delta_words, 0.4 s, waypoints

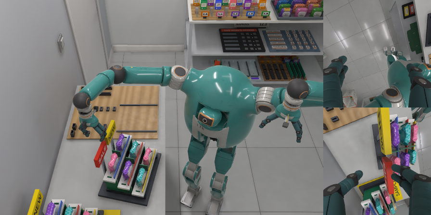R -336 1219 968, 8 100 -3, 95 -9 -31, 63, tips 0 -41 146, 12 39 147, -12 39 147. L 463 1020 827, 0 100 0, -90 0 44, 126, tips 0 75 145, 12 -74 147, -12 -74 147. Base. Camera 1543, -1 73 69, 100 1 0

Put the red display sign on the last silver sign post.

R left 48 up 3 away 106 cw 12 open 27t500486500i500514500m500514500 L right 0 B500500500
